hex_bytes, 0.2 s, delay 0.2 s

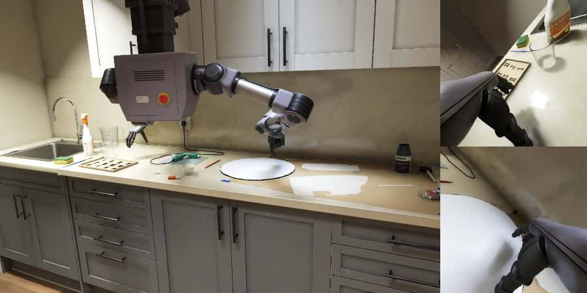R 247 445 1698, 1 100 0, 23 0 97, 67, tips 15 -10 124, 25 101 125, 5 43 74, -11 40 66, -27 38 59. L -526 445 2084, 2 100 8, 85 -6 53, 96, tips 15 12 123, 26 -105 124, 5 -106 125, -16 -106 122, -40 -102 103. Base. Camera 536, -1 23 97, 100 5 0

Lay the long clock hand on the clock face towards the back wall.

77293D83670A68A8418CE8018527B67F87AB7AE800800800800800800800800800800800800800800800000800800800800800800800800800800800800800800800800800800
